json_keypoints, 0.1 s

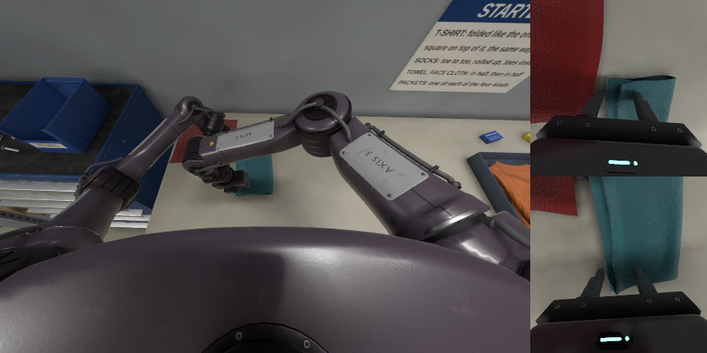R 398 99 27, 20 -21 -96, 0 -98 21, 54. L 557 109 28, 16 -31 -94, 1 -95 31, 56. Base. Head 0 63. Camera 119 3 658, 45 0 -89, 0 -100 0
{"right": {"points": [373.3, 123.6, 141.5, 397.6, 134.7, 18.8, 397.8, 62.5, 34.6]}, "left": {"points": [538.7, 145.6, 140.5, 557.7, 72.7, 39.7, 557.1, 145.0, 16.0]}, "base": [0.0, 0.0, 0.000], "head": [-0.001, 1.100]}

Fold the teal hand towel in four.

{"right": {"points": [373.2, 122.6, 141.0, 397.4, 136.7, 17.6, 397.7, 58.6, 34.7]}, "left": {"points": [539.0, 142.4, 140.5, 557.9, 62.8, 41.9, 557.2, 148.4, 13.8]}, "head": [0.001, 1.099]}
